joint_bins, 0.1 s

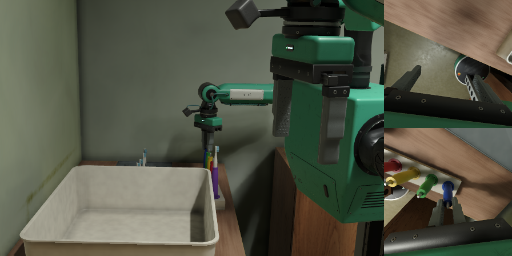R joints 94 124 -94 121 -92 91 -28, 232 -630 143, 0 0 -100, 42 -91 0, 17. L joints 166 68 -134 98 118 -115 26, 432 489 473, 0 0 -100, 0 -100 0, 110. Torso joints 602. Base. Camera 685 968 606, -23 -95 -23, -97 23 2

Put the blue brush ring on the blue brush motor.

128 128 128 128 128 128 130 68 128 128 128 128 128 128 128 255 128 128 128 128
